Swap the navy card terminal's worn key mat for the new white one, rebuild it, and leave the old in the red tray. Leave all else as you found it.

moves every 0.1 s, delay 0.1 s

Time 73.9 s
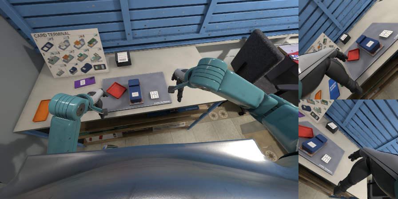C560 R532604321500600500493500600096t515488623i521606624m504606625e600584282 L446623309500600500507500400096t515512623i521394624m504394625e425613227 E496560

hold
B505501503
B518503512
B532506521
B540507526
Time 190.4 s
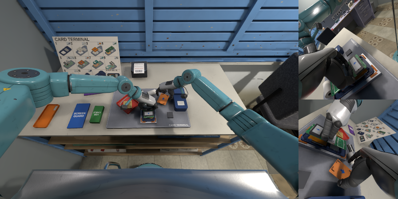C554 R524640351499600501409499541044t515506624i515587625m506543574e584591282 L500639326502600500400502498006t518469607i518440608m507456563e417562299 E500554

hold
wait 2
L499500500500502502500
L499501500500503503500
L500503500499503503500
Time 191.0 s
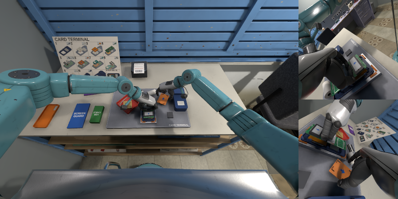C554 R524640351499600500409499541044t515506624i515587625m507543574e584591282 L500639326501600500400501499006t518469607i518440608m507456563e417562299 E500554

L500504500
hold
hold
hold
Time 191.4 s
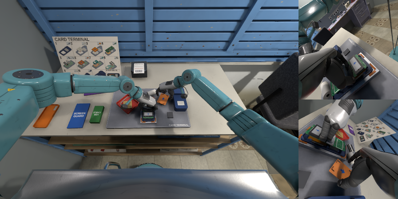C554 R524640351499600500409499541044t515506624i515587625m507543574e584591282 L500640326499600499400499501006t518469607i518440608m507456563e419563299 E500554

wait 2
L500502500
L500505500
L500506500
L500505500
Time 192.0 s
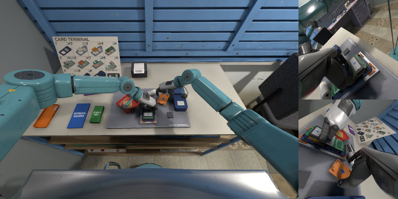C554 R524640351499600500409499541044t515506624i515587625m506543574e584591282 L500642326498600499400498501006t518469607i518440608m507456563e419563299 E500554

L500505499
L500505500
L500503500
hold
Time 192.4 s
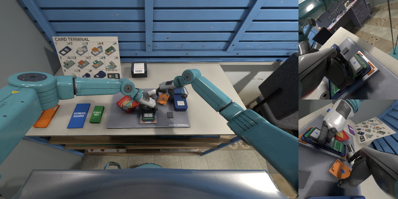C554 R524640351499600501409499541044t515506624i515587625m507543574e584591282 L500644326499600499400499501006t518469607i518440608m507456563e420565299 E500554

hold
Lt498495497m500499500
hold
hold
hold
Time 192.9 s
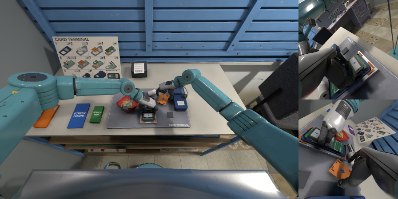C554 R524640351499600500409499541044t515506624i515587625m507543574e584591282 L500644326499600499400499501006t517468607i518440608m507455563e420565299 E500554

Lt500498498i501504498
Lt501500500i500501500
Lt500501500i500499500
Lt500502500i500498500
Lt500503501i500498500
Lt500502500i500498500
L500497501t500500499i500498500m500501503
L500492503m500501506
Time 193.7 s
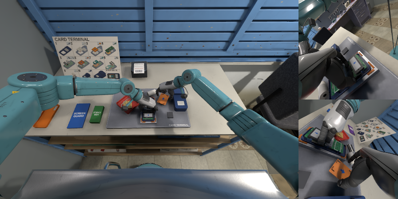C554 R524640351499600500409499541044t515506624i515587625m507543574e584591282 L500644326499600499400499501010t518471608i518438608m507455563e420565299 E500554

L500491508500499500500
L500495512501498499500t500499500m500500506
L500498512501498499500m500500505
L500500508m500501505
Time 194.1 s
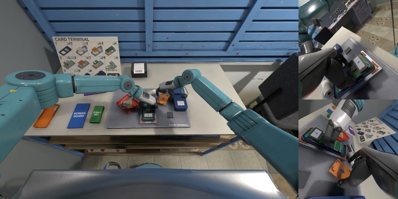C554 R524640351499600501409499541044t515506624i515587625m507543574e584591282 L500641329499600500400499500010t518471606i518436608m507456569e420564299 E500554

L500500504
hold
hold
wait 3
L500502500500500499500
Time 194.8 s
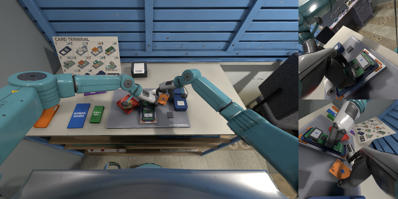C554 R524640351499600500409499541044t515506624i515587625m507543574e584591282 L500641331499600500400499499009t518470607i518436608m507457574e421564299 E500554

L500504500
L499506500
L499507499500501500500
L498510499
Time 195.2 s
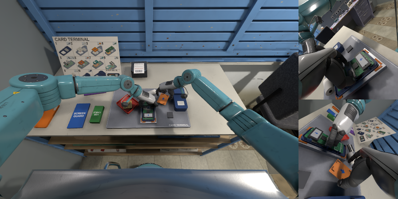C554 R524640351499600501409499541044t515506624i515587625m507543574e584591282 L500642331501600500400501499009t518470606i518437608m507457574e421566299 E500554

L497512498
L497512498i499500501
L497510498
L498503499i499500501e501496502
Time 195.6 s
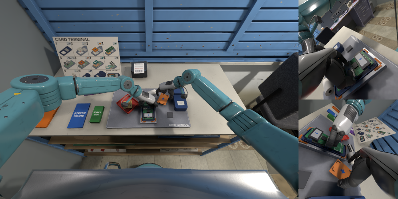C554 R524640351499600501409498541044t515506624i515587625m506543574e584591282 L500643332501600500400501500009t518470605i518436607m507457574e421567299 E500554

L499497499500499501500t500498500i500502500m500500499
L500495493500492501500t501496499i501504499m500500497
L500494487500485501500t500501500i500500501m499500500
L500496482500482500500t500502501i500499501
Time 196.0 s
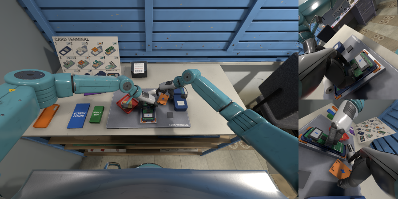C554 R524640351499600500409499541044t515506624i515587625m507543574e584591282 L500641329500600500400500492005t518467605i518438607m507457572e419563299 E500554

L500499481500482500500
L500501480499482500500
L500502482499483499500
L500505490500488499500
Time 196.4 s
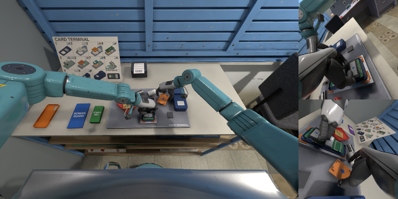C554 R524640351499600500409498541044t515506624i515587625m507543574e584591282 L499641321499600500406499467008t518470607i518437608m506457574e416558299 E500554

L499508496500494500500
L499510499500498500500
L498511498
L498511498i499499501
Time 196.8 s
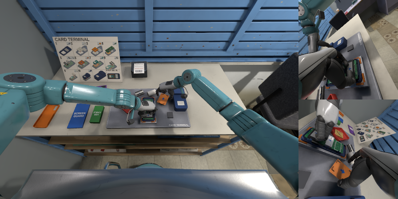C554 R524640351499600501409499541044t515506624i515587625m507543574e584591282 L500643320501600500409501459008t518470606i518437607m506457574e413564297 E500554

L498510499t500500501
L499505499
L499500500i499499502
L500496500
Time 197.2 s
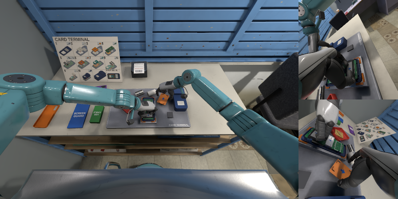C554 R524640351499600500409499541044t515506624i515587625m507543574e584591282 L499643320501600500409501459008t517469606i518437607m506457574e413564296 E500554

L500493500
L501493500
L501496501i500501500
L501498501i500501499
